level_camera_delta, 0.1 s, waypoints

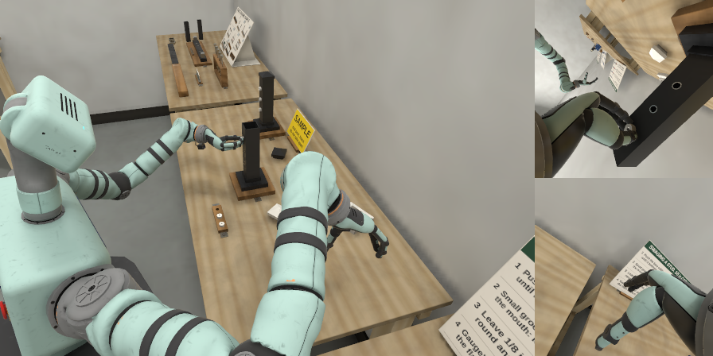R 162 517 447, 0 100 0, 100 0 -2, 81, tips 13 -10 103, 18 89 104, 3 90 105. L -88 644 1033, 96 -1 29, -29 0 96, 11, tips 13 -26 104, 18 -49 105, 3 -50 105. Base. Camera 850, 0 61 79, 100 -1 0

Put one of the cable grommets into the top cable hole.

R501500500499498500500t500500500 L500501500500500501489t501493498i500504499m500505498
